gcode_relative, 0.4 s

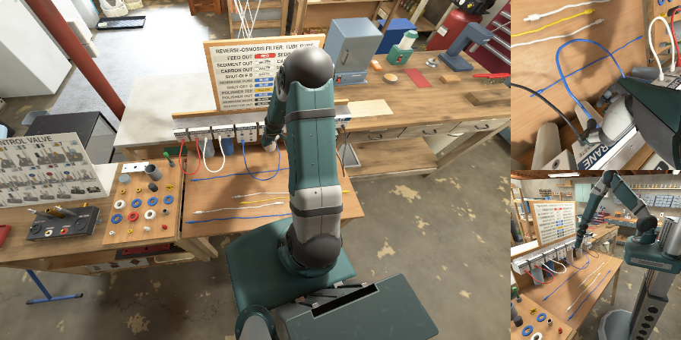R 575 -138 234, 36 -65 -67, 16 75 -65, 18, tips 17 24 106, 17 70 107, 6 43 74. Base. Head -18 58. Camera 5 152 980, 50 -16 -85, -31 -95 0

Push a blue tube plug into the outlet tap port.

G91 G1 X-109.6 Y-16.4 Z-13.0 A6.9 B-6.1 C-20.9 S17.8
